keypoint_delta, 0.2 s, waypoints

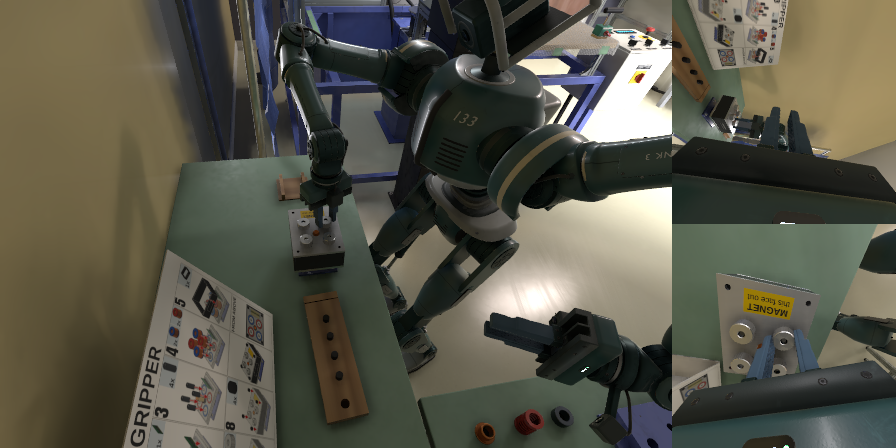R 2 603 575, 1 100 -1, 82 -1 57, 28. L 238 426 215, -95 0 31, 0 -100 2, 13. Base. Camera 728, 3 73 68, 100 -4 0

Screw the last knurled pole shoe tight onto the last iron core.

R500500500490501492514499509 L500500500 B500500500
